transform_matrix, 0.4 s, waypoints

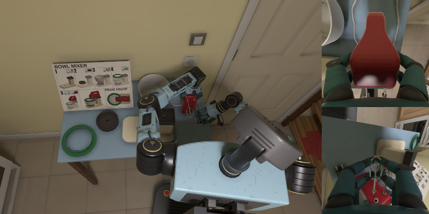R 412 22 165, -17 58 -80, -18 78 60, 5, tips 18 -9 130, 19 12 130, -19 10 130, -19 -10 129. L 567 82 144, 9 2 -100, 23 -97 0, 66, tips 19 40 131, 19 -42 131, -19 -42 131, -19 41 131. Base. Camera -142 207 1244, 49 2 -87, 12 -99 4
right matrix: -0.968 -0.182 -0.171 0.412 -0.248 0.777 0.579 0.022 0.027 0.603 -0.797 0.165; gripper: 0.005; thumb: 0.018 -0.009 0.130; index: 0.019 0.012 0.130; middle: -0.019 0.010 0.130; ring: -0.019 -0.010 0.129
left matrix: 0.970 0.226 0.091 0.567 0.225 -0.974 0.017 0.082 0.092 0.004 -0.996 0.144; gripper: 0.066; thumb: 0.019 0.040 0.131; index: 0.019 -0.042 0.131; middle: -0.019 -0.042 0.131; ring: -0.019 0.041 0.131
base: 0.000 0.000 0.000

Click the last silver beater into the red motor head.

right matrix: -0.974 -0.153 -0.166 0.419 -0.223 0.774 0.593 0.027 0.038 0.615 -0.788 0.171; gripper: 0.000; thumb: 0.018 0.010 0.119; index: 0.019 -0.019 0.110; middle: -0.019 -0.019 0.112; ring: -0.019 0.018 0.112
left matrix: 0.970 0.226 0.092 0.567 0.225 -0.974 0.017 0.082 0.093 0.004 -0.996 0.146; gripper: 0.051; thumb: 0.019 0.017 0.127; index: 0.018 -0.005 0.123; middle: -0.020 -0.004 0.123; ring: -0.020 0.005 0.123
